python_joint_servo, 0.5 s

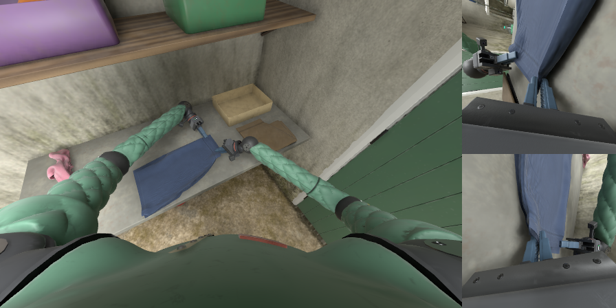R joints 24 29 -52 106 64 -44 55, 656 76 847, 20 82 -53, 10 53 84, 4. L joints 45 28 -53 65 106 -103 -20, 768 160 846, -62 -58 -52, 41 33 -85, 8. Torso joints 824. Base. Head 0 55. Camera 137 1 1571, 57 0 -82, 0 -100 0
right.servo_j([0.416, 0.512, -0.912, 1.844, 1.123, -0.770, 0.956])
right.gripper.move(0.004)
left.servo_j([0.790, 0.496, -0.928, 1.138, 1.844, -1.803, -0.341])
left.gripper.move(0.008)
torso.move(0.824)
base.move(0.000, 0.000, 0.000)
head.move(0.000, 0.960)

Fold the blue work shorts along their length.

right.servo_j([0.464, 0.535, -0.928, 1.915, 0.995, -0.854, 1.059])
right.gripper.move(0.002)
left.servo_j([0.779, 0.512, -0.879, 1.188, 1.883, -1.786, -0.382])
left.gripper.move(0.004)
torso.move(0.823)
head.move(0.003, 0.959)
